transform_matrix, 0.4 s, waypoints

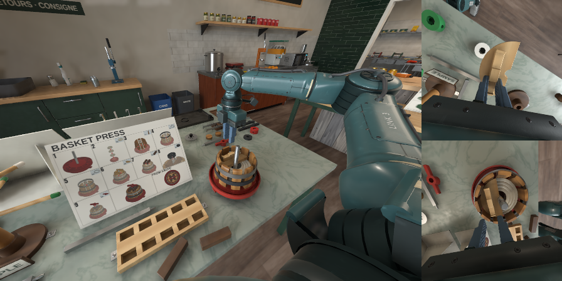R 462 -337 229, -1 0 -100, -100 0 1, 25. L 324 536 183, 0 1 -100, -30 95 1, 15. Base. Camera 105 -45 527, 71 -42 -57, -51 -86 0
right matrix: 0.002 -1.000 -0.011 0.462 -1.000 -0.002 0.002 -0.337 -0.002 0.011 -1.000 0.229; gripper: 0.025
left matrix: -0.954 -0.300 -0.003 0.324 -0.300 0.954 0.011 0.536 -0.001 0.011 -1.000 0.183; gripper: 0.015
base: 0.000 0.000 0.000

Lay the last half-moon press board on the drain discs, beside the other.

right matrix: 0.002 -1.000 -0.011 0.462 -1.000 -0.002 0.003 -0.337 -0.003 0.011 -1.000 0.229
left matrix: -0.932 0.361 -0.005 0.341 0.361 0.932 0.003 0.421 0.006 0.001 -1.000 0.214; gripper: 0.000
